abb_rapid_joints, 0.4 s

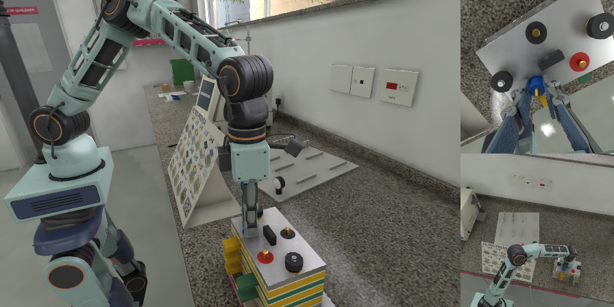R joints 22 42 -39 84 28 64 -52, 413 -408 164, -1 0 -100, -23 -97 0, 20. Torso joints 450. Base. Camera 268 -787 498, 27 87 -41, 95 -32 -7
MoveAbsJ [22.0,42.4,-38.5,83.8,27.7,64.0,-52.0], vmax, fine, tool0;
g_MoveTo 20.5;
Set_torso [450.0];
Set_base [0.0,0.0,0.0];

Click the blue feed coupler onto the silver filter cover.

MoveAbsJ [22.0,42.5,-38.5,83.6,27.6,64.1,-51.9], vmax, fine, tool0;
g_MoveTo 33.7;
